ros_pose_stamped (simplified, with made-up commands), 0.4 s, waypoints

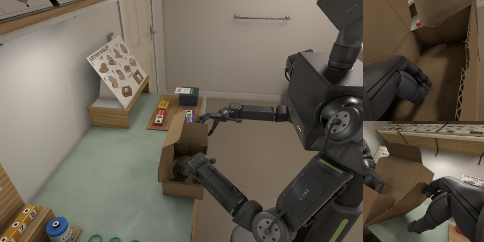R 420 -221 940, 50 62 -60, 65 18 74, 66, tips 13 0 105, 18 79 105, 3 79 105, -10 79 102, -23 77 91. L 483 5 864, -4 -15 -99, -70 71 -8, 0, tips 11 -34 100, 19 -39 104, 2 -38 103, -10 -40 101, -23 -44 92. Base. Camera 405 684 1599, 11 -82 -56, -99 -13 -1
right_pose: {position: {x: 0.4198, y: -0.2213, z: 0.9396}, orientation: {x: 0.462, y: 0.766, z: 0.442, w: 0.063}}
right_gripper: {position: 0.0659}
right_thumb: {thumb_x: 0.0127, thumb_y: 0.0004, thumb_z: 0.1046}
right_index: {index_x: 0.0182, index_y: 0.0788, index_z: 0.1049}
right_middle: {middle_x: 0.0032, middle_y: 0.0790, middle_z: 0.1050}
right_ring: {ring_x: -0.0103, ring_y: 0.0795, ring_z: 0.1017}
right_little: {little_x: -0.0226, little_y: 0.0773, little_z: 0.0908}
left_pose: {position: {x: 0.4832, y: 0.0047, z: 0.8636}, orientation: {x: 0.375, y: -0.924, z: 0.061, w: 0.044}}
left_gripper: {position: 0.0000}
left_thumb: {thumb_x: 0.0107, thumb_y: -0.0339, thumb_z: 0.1001}
left_index: {index_x: 0.0189, index_y: -0.0394, index_z: 0.1043}
left_middle: {middle_x: 0.0025, middle_y: -0.0383, middle_z: 0.1027}
left_ring: {ring_x: -0.0101, ring_y: -0.0402, ring_z: 0.1009}
left_little: {little_x: -0.0230, little_y: -0.0436, little_z: 0.0919}
base: {forward: 0.0000, left: 0.0000, turn_left: 0.000}

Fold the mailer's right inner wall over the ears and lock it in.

right_pose: {position: {x: 0.4403, y: -0.2051, z: 0.9548}, orientation: {x: 0.371, y: 0.840, z: 0.362, w: 0.159}}
right_gripper: {position: 0.0667}
right_thumb: {thumb_x: 0.0123, thumb_y: 0.0000, thumb_z: 0.1045}
right_index: {index_x: 0.0182, index_y: 0.0798, index_z: 0.1059}
right_ring: {ring_x: -0.0104, ring_y: 0.0794, ring_z: 0.1017}
right_little: {little_x: -0.0228, little_y: 0.0800, little_z: 0.0893}
left_pose: {position: {x: 0.4813, y: 0.0062, z: 0.8553}, orientation: {x: 0.376, y: -0.923, z: 0.060, w: 0.050}}
left_thumb: {thumb_x: 0.0103, thumb_y: -0.0338, thumb_z: 0.1002}
left_index: {index_x: 0.0188, index_y: -0.0381, index_z: 0.1041}
left_middle: {middle_x: 0.0005, middle_y: -0.0428, middle_z: 0.1066}
left_ring: {ring_x: -0.0103, ring_y: -0.0425, ring_z: 0.1020}
left_little: {little_x: -0.0231, little_y: -0.0444, little_z: 0.0918}
